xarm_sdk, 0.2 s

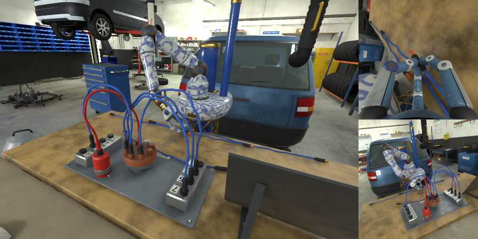R 317 23 38, 8 75 -66, -7 -65 -76, 7, tips 0 -9 144, 12 4 146, -12 5 146. Base. Camera 1044 318 432, -84 -37 -39, -42 91 3
arm.set_servo_cartesian([316.6, 23.4, 37.6, -130.9, -0.1, -6.2])
arm.set_gripper_position(40)
arm.move_thumb(0.0, -8.9, 143.9)
arm.move_index(11.6, 4.3, 145.7)
arm.move_middle(-11.8, 5.0, 145.7)
base.move(0.0, 0.0, 0.0)

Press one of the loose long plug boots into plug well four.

arm.set_servo_cartesian([316.6, 23.2, 44.8, -130.8, -0.1, -6.2])
arm.set_gripper_position(0)
arm.move_thumb(0.0, -1.1, 140.0)
arm.move_index(-7.4, -3.8, 134.7)
arm.move_middle(6.2, -3.2, 134.6)
